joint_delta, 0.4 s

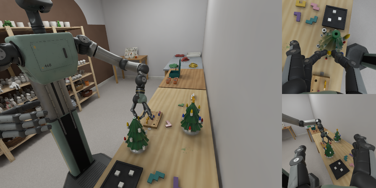R joints 21 64 -7 94 -63 50 132, 534 -281 492, 22 97 -11, 97 -23 -3, 126, tips 0 -75 145, 23 74 147, 0 74 147, -23 74 147. L joints 42 42 -45 87 -70 -11 132, 580 161 208, 18 -52 -83, -94 -34 0, 8, tips 0 14 144, 23 -86 142, 0 -11 146, -23 -78 145. Torso joints 924. Base. Camera 1010 -387 688, -53 73 -42, 83 55 -9

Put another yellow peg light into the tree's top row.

L495498498493508499491492t500493497i500497498m500512495r500500500 B500500500
